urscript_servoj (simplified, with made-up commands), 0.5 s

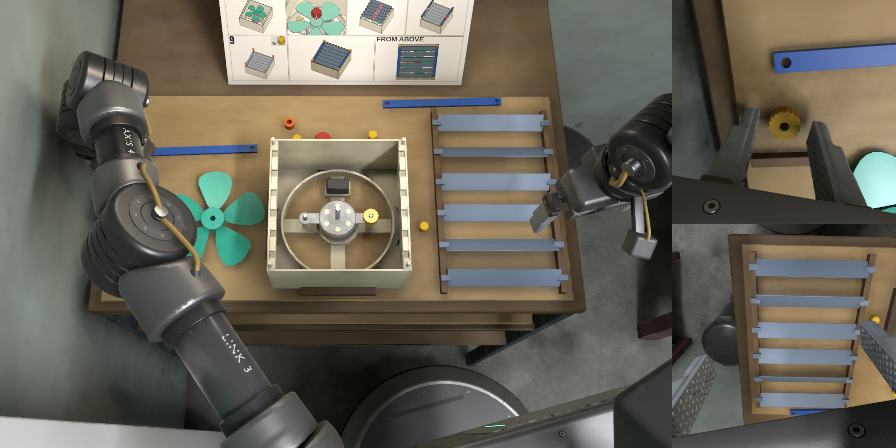R joints 151 16 -121 132 -43 37 -155, 355 -126 256, 0 0 -100, 0 100 0, 110. L joints 98 26 -136 37 -68 37 -104, 658 470 39, 0 0 -100, -49 -87 0, 38. Torso joints 725. Base. Camera 168 260 1045, 30 -9 -95, -25 -97 1
right: servoj([2.6315, 0.2878, -2.1140, 2.3034, -0.7466, 0.6375, -2.7078])
right: rq_move(0)
left: servoj([1.7184, 0.4575, -2.3682, 0.6537, -1.1917, 0.6527, -1.8141])
left: rq_move(168)
set_torso([0.725])
set_base([0.000, 0.000, 0.0000])

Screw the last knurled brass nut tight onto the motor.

left: servoj([1.7010, 0.4620, -2.3590, 0.6550, -1.1750, 0.6405, -1.8073])
left: rq_move(255)
set_base([0.000, 0.000, 0.0001])
